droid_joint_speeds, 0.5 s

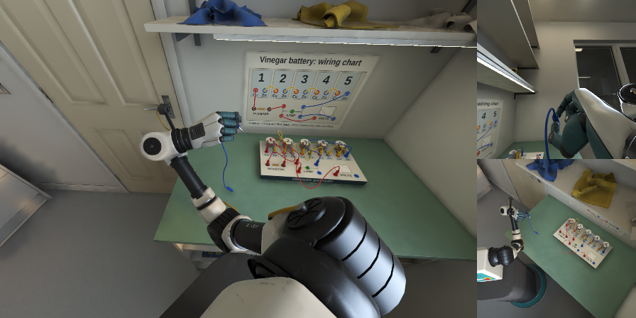R joints 30 -3 99 -124 -108 78, 335 -333 1226, -21 -92 -32, -63 -12 76, 2, tips 17 34 107, 18 57 108, 6 45 64, -10 42 57, -22 42 51. Torso joints 380. Base. Head -45 45. Camera 62 -58 1483, 49 -50 -72, -71 -71 2

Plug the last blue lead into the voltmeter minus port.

[0.00, -0.01, 0.00, -0.01, 0.00, 0.00, 1.00, 0.000, 0.000, 0.000, 0.000, 0.000, 0.000, 0.000, 0.000, 0.000, 0.000, 0.000, 0.000, 0.000, 0.000, 0.000, 0.000, -0.099, -0.023, -0.440, 0.00, 0.00]
